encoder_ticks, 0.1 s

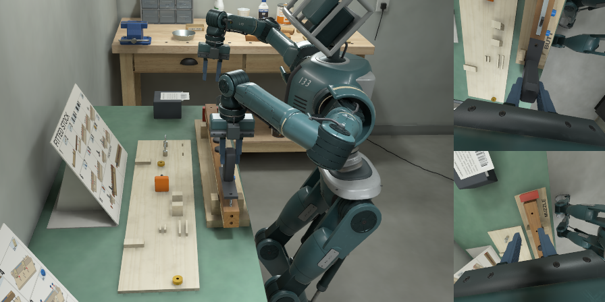R joints 115 75 -92 118 -73 99 -44, 373 -312 1082, 8 9 -99, -100 1 -8, 35. L joints 121 68 -100 121 -71 100 144, 358 285 1072, 2 1 -100, -100 -1 -2, 28. Torso joints 380. Base. Camera 489 1491 1733, -9 -88 -47, -100 8 3
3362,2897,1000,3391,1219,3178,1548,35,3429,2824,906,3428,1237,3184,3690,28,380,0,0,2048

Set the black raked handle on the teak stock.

3361,2897,1000,3391,1218,3177,1548,35,3425,2827,904,3435,1231,3179,3694,1,380,0,0,2048
